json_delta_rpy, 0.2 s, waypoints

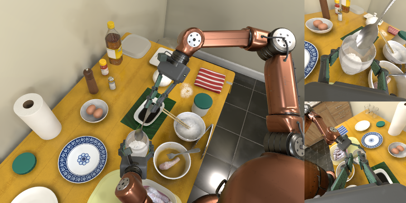R 615 -140 309, 15 74 -66, 96 -26 -6, 19. L 633 -54 99, 34 -74 -57, -91 -42 1, 99. Camera 452 228 928, 23 -51 -83, -89 -46 4

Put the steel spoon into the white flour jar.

{"right": {"position": {"x": 8.6, "y": 26.8, "z": -110.0}, "rotation": {"roll": -5.0, "pitch": 0.8, "yaw": -0.5}, "grip": 0.00}, "left": {"position": {"x": -0.6, "y": 0.9, "z": 0.6}, "rotation": {"roll": 0.3, "pitch": -0.1, "yaw": 0.2}, "grip": 0.67}}
